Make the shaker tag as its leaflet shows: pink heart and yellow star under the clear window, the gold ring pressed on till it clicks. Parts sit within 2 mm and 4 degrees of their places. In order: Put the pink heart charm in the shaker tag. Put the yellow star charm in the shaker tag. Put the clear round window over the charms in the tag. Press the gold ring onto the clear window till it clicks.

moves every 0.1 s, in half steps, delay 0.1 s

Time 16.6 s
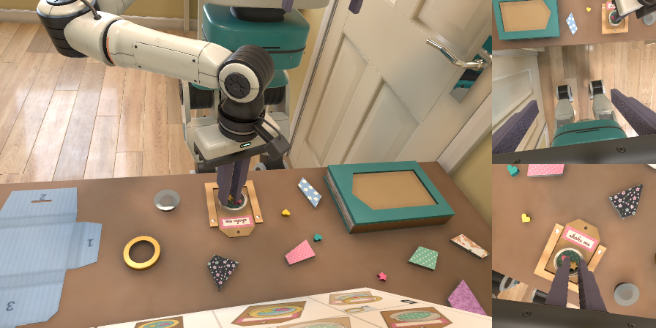C545 R510626348500600500412500452015e442564381 L544555408500600500404500473128e611501439

hold
hold
hold
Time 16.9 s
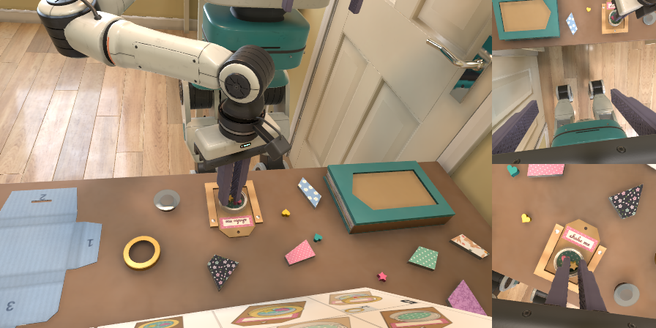C545 R510626348500600500412500452020e442564381 L544555408500600500404500473128e611501439

hold
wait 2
R499488501500500500540
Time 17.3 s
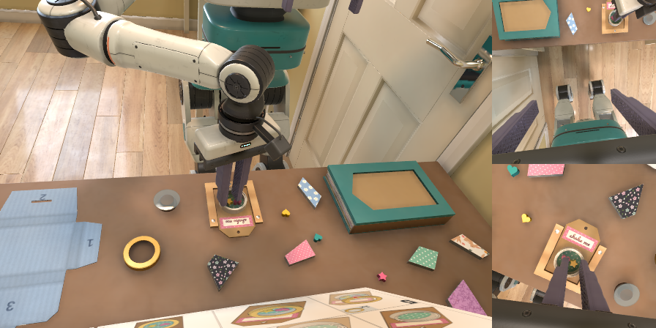C545 R510626348500600500412500452020e442564381 L544555408500600500404500473128e611501439

R497474500500500500540
R487458498500500500540
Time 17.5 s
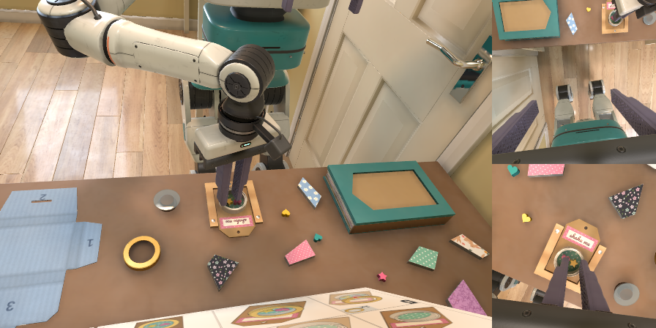C545 R510625348500600500412500452020e442564381 L544555408500600500404500473128e611501439

R470448497500500500531
R441454497
